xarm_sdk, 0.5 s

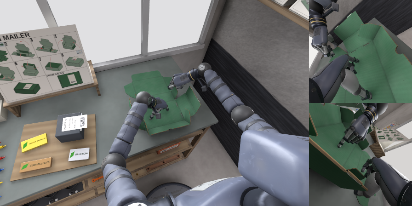R 691 -132 52, 30 14 -94, -4 99 13, 16, tips 17 25 106, 17 69 107, 6 43 74, -10 40 66, -21 39 60. L 556 0 12, 1 1 -100, -30 95 1, 72, tips 16 12 122, 17 -107 123, 6 -43 74, -10 -40 66, -22 -39 59. Base. Camera 93 216 810, 55 -21 -81, -27 -96 7
right.set_servo_cartesian([690.8, -131.5, 52.5, 172.0, 17.8, 179.6])
right.set_gripper_position(143)
right.move_thumb(17.1, 25.0, 106.1)
right.move_index(17.1, 68.8, 107.1)
right.move_middle(6.0, 43.5, 74.2)
right.move_ring(-9.7, 40.4, 66.2)
right.move_little(-21.3, 38.9, 59.6)
left.set_servo_cartesian([556.3, 0.2, 12.1, 179.3, 0.5, -162.4])
left.set_gripper_position(640)
left.move_thumb(15.9, 12.0, 122.1)
left.move_index(16.6, -107.2, 123.2)
left.move_middle(6.5, -43.3, 74.3)
left.move_ring(-9.7, -39.9, 66.0)
left.move_little(-21.7, -39.5, 59.2)
base.move(0.0, 0.0, 0.0)

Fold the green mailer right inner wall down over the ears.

right.set_servo_cartesian([692.9, -132.1, 50.6, 172.1, 17.7, 179.6])
right.set_gripper_position(68)
right.move_thumb(17.0, 30.6, 106.2)
right.move_index(17.9, 61.5, 107.9)
right.move_middle(6.6, 43.3, 74.7)
right.move_ring(-10.2, 40.4, 66.7)
right.move_little(-21.4, 39.5, 60.1)
left.set_servo_cartesian([554.0, 0.3, -5.0, 178.6, -0.1, -162.6])
left.set_gripper_position(619)
left.move_thumb(17.4, 8.6, 122.9)
left.move_index(17.5, -112.1, 121.2)
left.move_middle(6.5, -43.4, 74.9)
left.move_ring(-9.8, -39.9, 65.5)
left.move_little(-21.6, -39.5, 59.3)
